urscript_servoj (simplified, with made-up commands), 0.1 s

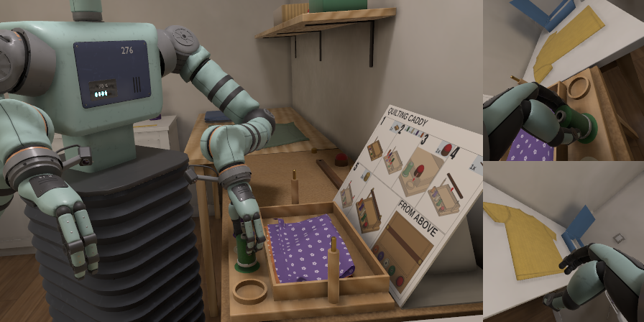R joints 2 22 8 140 42 -109 57, 400 -335 195, 25 -7 -97, 93 -26 26, 45, tips 13 10 105, 18 68 105, 3 68 105. L joints 43 24 -62 105 44 -88 79, 416 -20 67, -1 -2 -100, -90 43 0, 28, tips 13 -17 104, 18 -58 106, 4 -57 105. Torso joints 310. Base. Camera 793 -541 424, -56 78 -29, 82 57 -7
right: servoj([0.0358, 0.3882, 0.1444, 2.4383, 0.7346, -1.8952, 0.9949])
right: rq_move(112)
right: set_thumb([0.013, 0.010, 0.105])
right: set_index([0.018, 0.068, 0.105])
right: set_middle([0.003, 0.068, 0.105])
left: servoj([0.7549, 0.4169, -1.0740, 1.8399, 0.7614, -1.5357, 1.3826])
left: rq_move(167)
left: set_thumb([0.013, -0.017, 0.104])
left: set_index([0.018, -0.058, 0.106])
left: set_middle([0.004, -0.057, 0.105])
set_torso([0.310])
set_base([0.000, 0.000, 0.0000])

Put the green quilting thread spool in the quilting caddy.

left: servoj([0.7446, 0.4115, -1.0852, 1.8171, 0.7338, -1.5030, 1.3721])
left: rq_move(214)
left: set_thumb([0.014, -0.032, 0.101])
left: set_index([0.018, -0.048, 0.103])
left: set_middle([0.003, -0.053, 0.104])
set_base([0.000, 0.000, -0.0003])
